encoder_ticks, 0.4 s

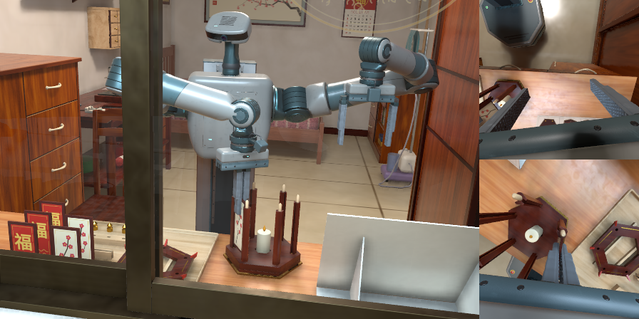R joints 108 11 -107 88 -71 78 54, 611 18 163, 0 1 -100, 32 -95 0, 3. L joints 132 65 -105 116 -64 103 -128, 463 379 322, 0 0 -100, 0 100 0, 128. Torso joints 641. Base. Camera 1818 -69 655, -96 6 -28, 5 100 4
3282,2176,835,3054,1238,2934,2659,3,3551,2782,851,3363,1319,3222,587,128,641,0,0,2048

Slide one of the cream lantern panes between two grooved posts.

3272,2177,829,3061,1226,2922,2665,0,3551,2782,851,3363,1319,3222,587,128,641,0,0,2048
